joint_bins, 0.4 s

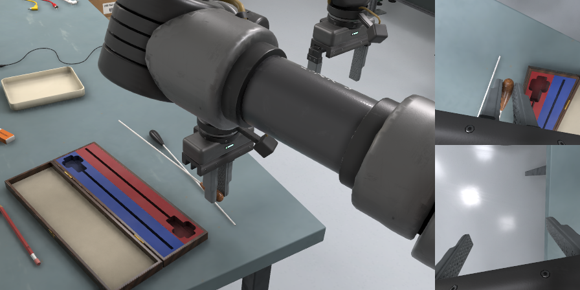R joints 106 10 -111 78 -75 19 157, 592 -120 976, 0 0 -100, 0 100 0, 110. L joints 97 18 -115 86 -67 8 162, 567 171 872, 0 0 -100, -6 100 0, 17. Torso joints 724. Camera 50 594 1448, 63 -51 -58, -61 -79 3

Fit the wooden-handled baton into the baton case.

128 128 128 128 128 128 128 255 126 146 120 132 133 124 119 31 127
